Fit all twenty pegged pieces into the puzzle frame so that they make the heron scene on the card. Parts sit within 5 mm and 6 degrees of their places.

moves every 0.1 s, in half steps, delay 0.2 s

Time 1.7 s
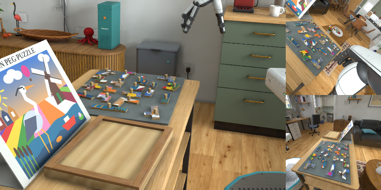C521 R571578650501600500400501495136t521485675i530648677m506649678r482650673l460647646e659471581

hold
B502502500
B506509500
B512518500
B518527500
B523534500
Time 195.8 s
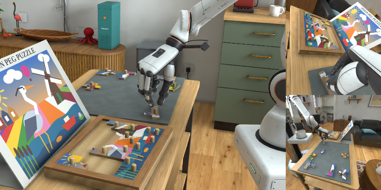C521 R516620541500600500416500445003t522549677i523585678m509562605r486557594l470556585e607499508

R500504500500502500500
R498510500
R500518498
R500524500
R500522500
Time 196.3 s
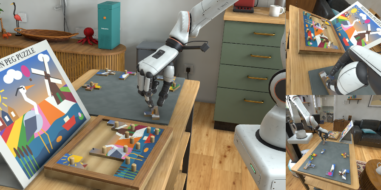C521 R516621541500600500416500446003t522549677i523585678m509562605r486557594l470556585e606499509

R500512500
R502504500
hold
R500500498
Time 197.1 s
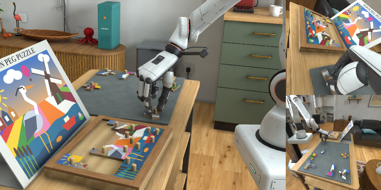C521 R516626541500600500416500446003t522549677i523585678m509562605r486557594l470556585e604500511

Rt499502500
Rt501503499i501496499m500500499r500500499l500500499
Rt501504498i501496498m500500496r500500496l501500496
Rt501506498i501494498m500499495
Rm500500495r500500496l501501496
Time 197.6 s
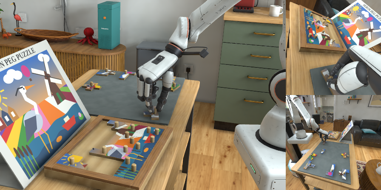C521 R516626541500600500416500446000t521551677i522582679m509562605r486557594l470556585e604500511

R502498500m500500495r500501496l500501497
R502492500t500505499l500501497
R500482500m500501497r500501497
R500470500
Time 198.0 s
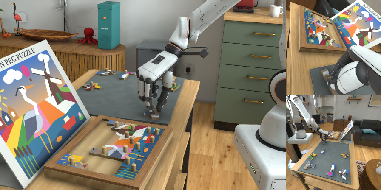C521 R516626541500600500416500446000t522552676i523581678m509562599r486557588l470557580e604500511

R500464500m500500498r500502498l500500499
R502470500
R500484500
R500494500
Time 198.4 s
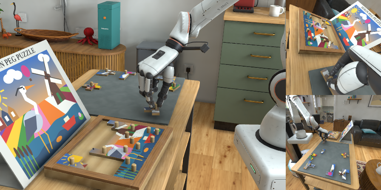C521 R516622541500600500416500446000t522552677i523581678m509563596r486558586l470557578e607499508

hold
hold
R496488491500502500500
R488474479500504500500
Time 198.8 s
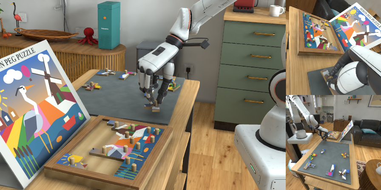C521 R516618541500600500416500446000t522552677i523581678m509562595r486559585l469557577e608499508

R474470459500506500500
R462474440500508500500
R452482422500510500500
R443486407500514502500
